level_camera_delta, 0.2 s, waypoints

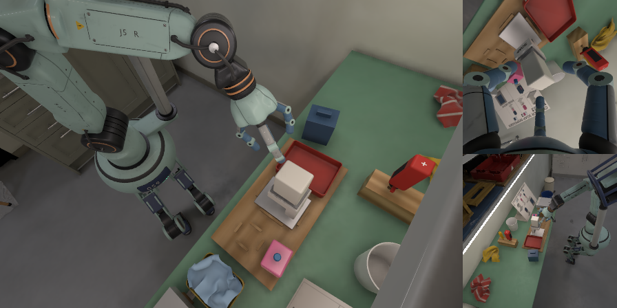R 44 447 268, 40 86 -31, 85 -48 -22, 83, tips 0 -50 147, 43 25 146, -43 25 146. Base. Camera 722, -11 87 48, 99 12 0

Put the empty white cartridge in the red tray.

R493503483511528490501t500500500i500501500m500500500
